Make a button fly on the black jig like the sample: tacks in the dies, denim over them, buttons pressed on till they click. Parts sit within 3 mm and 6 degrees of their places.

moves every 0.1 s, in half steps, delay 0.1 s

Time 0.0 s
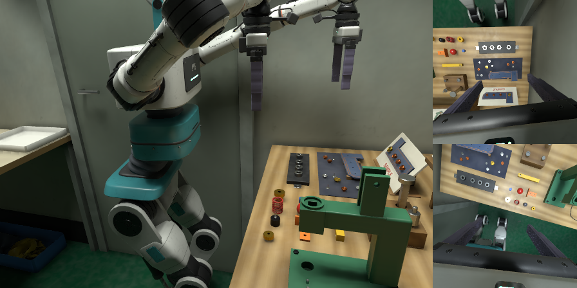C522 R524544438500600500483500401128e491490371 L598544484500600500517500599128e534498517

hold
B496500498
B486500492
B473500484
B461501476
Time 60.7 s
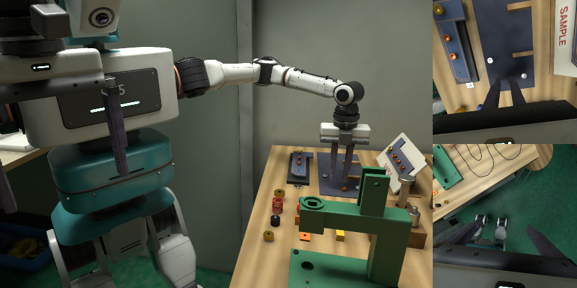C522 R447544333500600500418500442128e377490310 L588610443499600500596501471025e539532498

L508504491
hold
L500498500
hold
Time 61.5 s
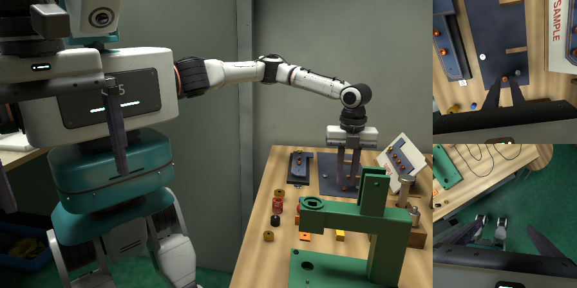C522 R447544333500600500418500442128e377490310 L591611440500600500596500471025e542530495

L500528497
L500518500
L500508500
hold
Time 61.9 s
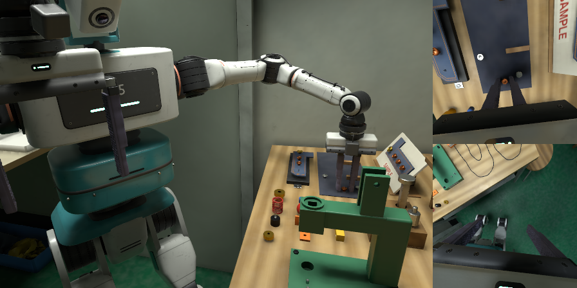C522 R447544333500600500418500442128e377490310 L591616440500600500596500472025e543530494

L500500500
L500500500500502500487
hold
hold
hold
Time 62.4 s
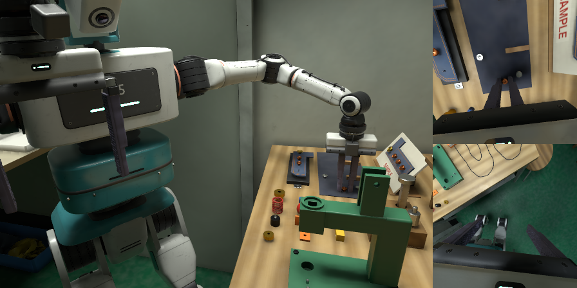C522 R447544333500600500418500442128e377490310 L591616440500600500596500471016e543530494

hold
hold
L500486500500500500495
L497470503
L480458515e476520527
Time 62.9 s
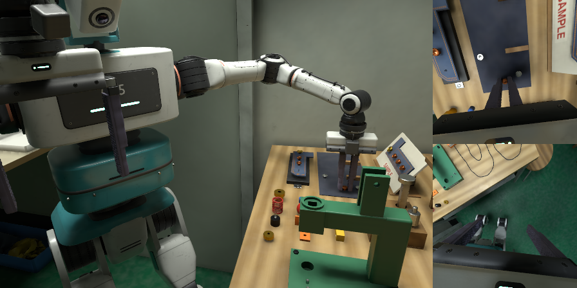C522 R447544333500600500418500442128e377490310 L591614440500600500596500471016e543530494

L462454528e463526542
L444462540e447532552
L434474550
L428486550
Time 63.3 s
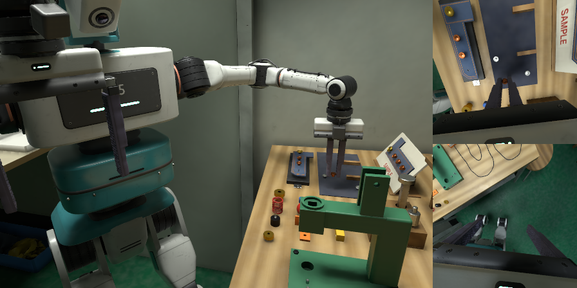C522 R447544333500600500418500442128e377490310 L582605447501600499596499471016e535535503

L429494553502500501500
L435498548
L444502540e441520532
L460504527
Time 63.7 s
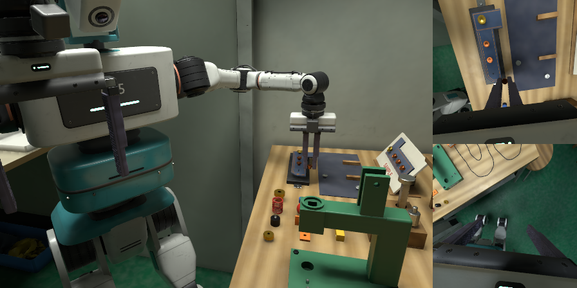C522 R447544333500600500418500442128e377490310 L567604457501600500596499471016e519541514

L476504517
L490502510
hold
hold
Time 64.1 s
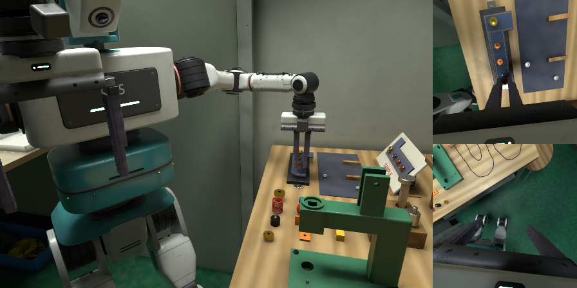C522 R447544333500600500418500442128e377490310 L563605461500600500596500471016e513543517

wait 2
L499504507
L497508513
L497512513
L498514509
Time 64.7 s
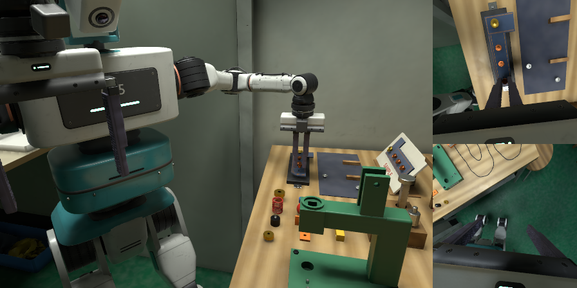C522 R447544333500600500418500442128e377490310 L562606462500600500596500471016e511543517

L499514504
L499514502
L500512500
L500508500500498500510
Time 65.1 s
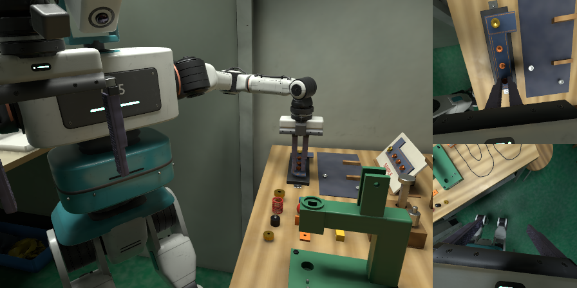C522 R447544333500600500418500442128e377490310 L562609463500600500596500471016e510543518

L500502500500500500509
L500502500500500500500
hold
hold
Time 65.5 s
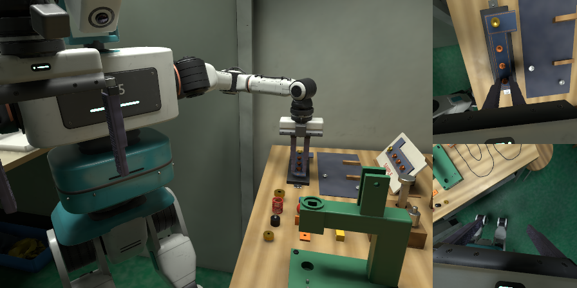C522 R447544333500600500418500442128e377490310 L562610463500600500596500471025e510543518

hold
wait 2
L500482500e501504498
L500466500500500500475e501506498
L500474500
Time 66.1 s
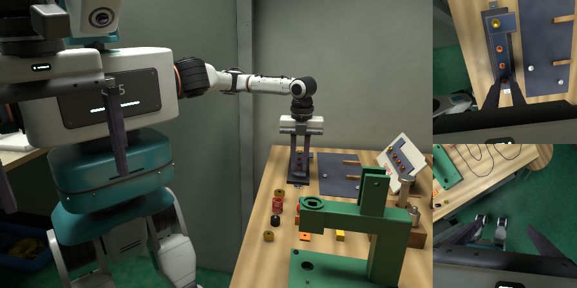C522 R447545333500600500418500442128e377490310 L562607463500600500596500471025e510543518

hold
L500500500
hold
hold
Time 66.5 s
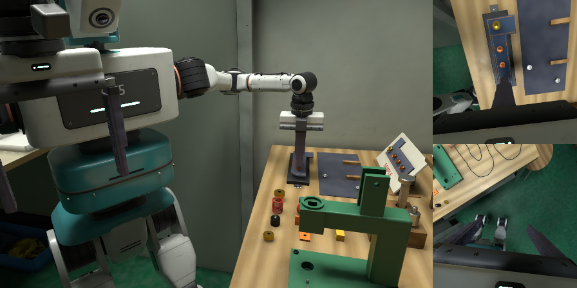C522 R447544333500600500418500442128e377491310 L562605463500600500596500471000e511543518

L500502500
L500510500
L499518502
L500522503
L502524501
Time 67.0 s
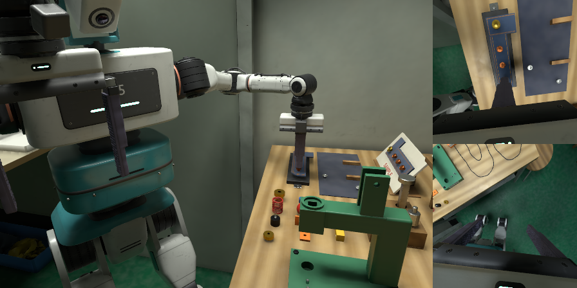C522 R447544333500600500418500442128e377491310 L562607463500600500596500471000e510543518

L500528500
L500534500
L500534500
hold
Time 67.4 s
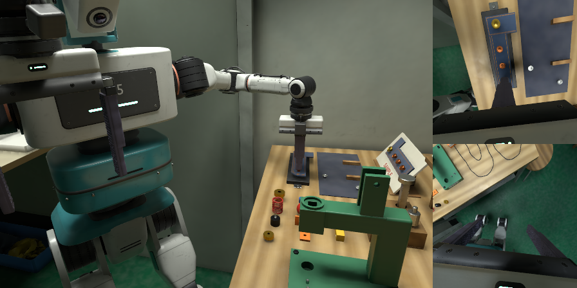C522 R446544333501600500418500442128e377490310 L562608463501600500596499471000e510543518

hold
hold
L499510502e498506499
L502488507e493508502
L509480533e482504506
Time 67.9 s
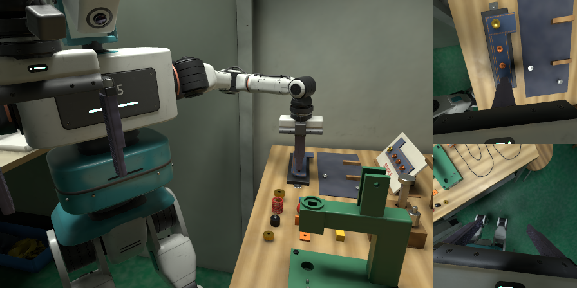C522 R447545333500600500418500442128e377491310 L562608463501600501596499471000e511543518

L516484557e474500510
L515502551e478500508
L510516532
L506522512
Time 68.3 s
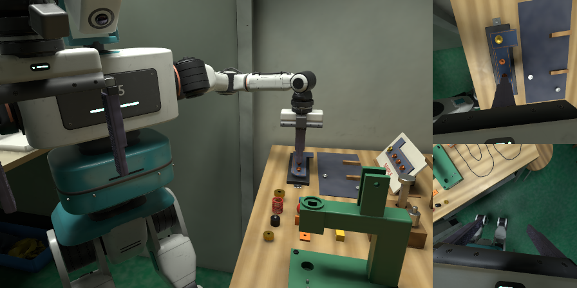C522 R447544333500600500418500442128e377491310 L565606472500600500596500471000e506544519

L500524503
L500526500
L500532500
L499534502
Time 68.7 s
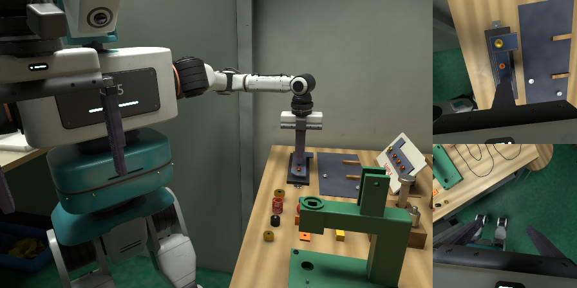C522 R446544333500600500418500442128e377490310 L565608474501600500596499471000e506543520

hold
hold
hold
L499510502e498506499
L501488506e497504500
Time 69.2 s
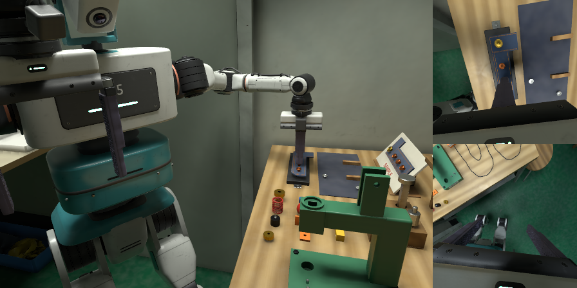C522 R446545333500600500418501442128e377491310 L565608474501600500596499471000e506543520

L508480532e489500504
L514482555e481496508
L514500550e486498504
L510516532
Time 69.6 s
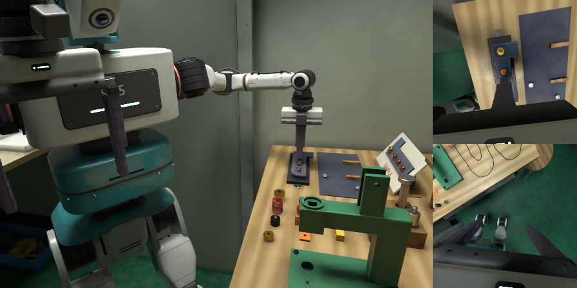C522 R447544333500600500418500442128e377491310 L567605480500600500596500471000e504544520

L504524514
L500524503
L500526500
L500534500
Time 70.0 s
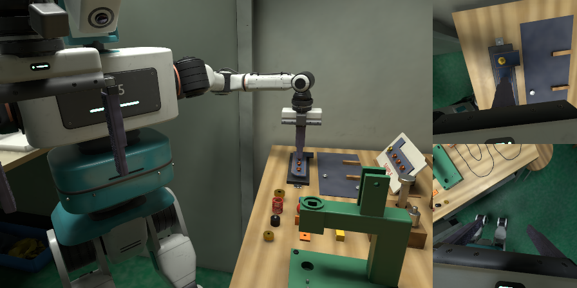C522 R447544333500600500418500442128e377490310 L568608484501600500596499471000e502544521

hold
hold
hold
L500534500
L500530500
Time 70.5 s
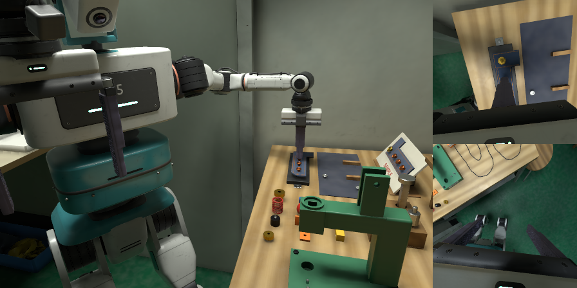C522 R446545333500600500418501442128e377490310 L568608484501600500596499471000e502543521

L500510500
L500488503e497504500
L506480521
L513482541
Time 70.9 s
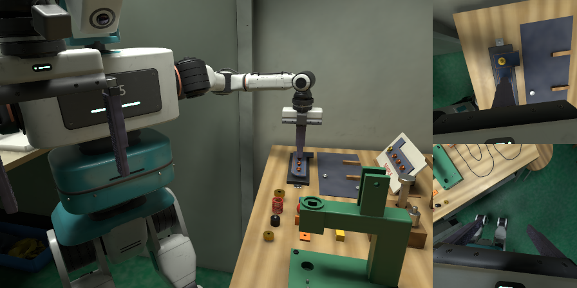C522 R447545333500600500418500442128e377491310 L569606485500600500596500471000e502544521

L514492553
L517500552
L514510540
L508516525
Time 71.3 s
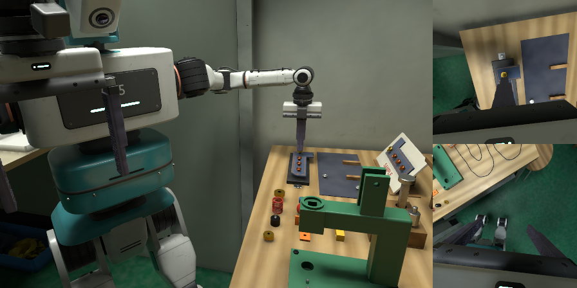C522 R447544333500600500418500442128e377490310 L572605496500600500596500471000e501542521

L503522513
L501526506e496510499
L500526500e497514497
L500534500
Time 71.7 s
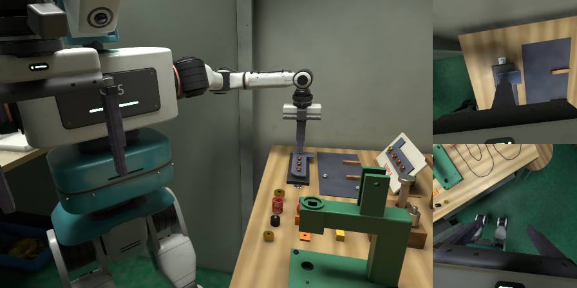C522 R447544333500600500418500442128e377490310 L572608498501600500596499471000e501543521

L499534502
L499534502
hold
hold
L499508502
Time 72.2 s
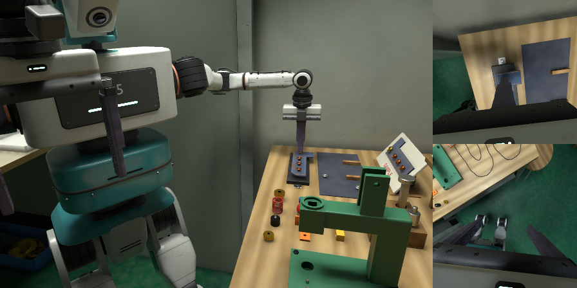C522 R446545333500600500418501442128e377490310 L573608498501600500596499471000e501544521

L499482502499500502540
L498454499499500502540
L496432492500500500540
L494428482500500500540e506462505
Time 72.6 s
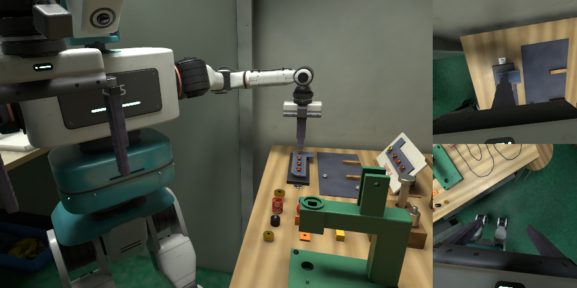C522 R447544333500600500418500442128e377491310 L573603498500600500596500471000e501542521

L493430477500500500540e506452505
L490436468500500500540e507444503
L489446463500500500540e506446502
L491464467500500500540e508464499
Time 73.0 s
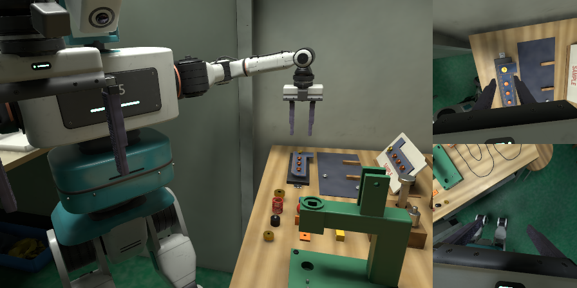C522 R447544333500600500418500442128e377490310 L571588493501600500596499471060e502532522

L493480477499500502540
L494492488499500502528
hold
hold
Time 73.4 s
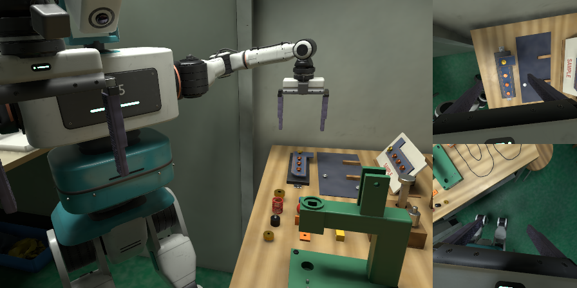C522 R447544333500600500418500442128e377490310 L569582488500600500596500471128e503527522

hold
hold
hold
hold
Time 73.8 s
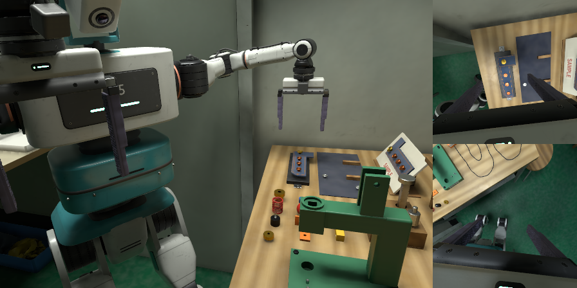C522 R447544333500600500418500442128e377490310 L569582488500600500596500471128e503527522

hold
hold
hold
hold
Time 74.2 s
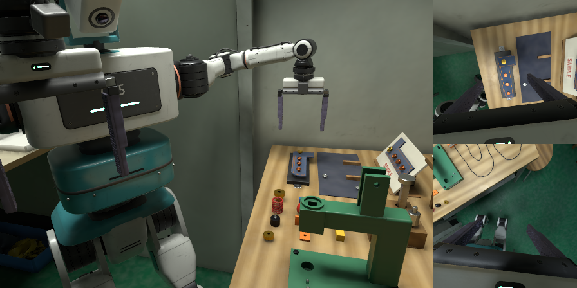C522 R447544333500600500418500442128e377490310 L569582488500600500596500471128e503527522

done
